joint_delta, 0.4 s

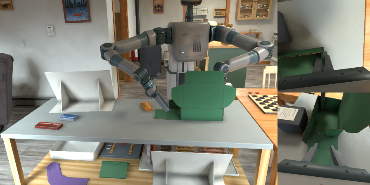R joints 68 68 -91 107 -77 45 -50, 544 -295 866, 14 57 -81, 97 -24 0, 56. L joints 79 18 -99 95 78 -78 65, 576 24 841, 0 0 -100, 25 97 0, 9. Torso joints 742. Base. Camera 1792 -594 1401, -94 10 -32, 12 99 -4

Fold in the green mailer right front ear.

R480593472681337494656497 L497500498499497502499491
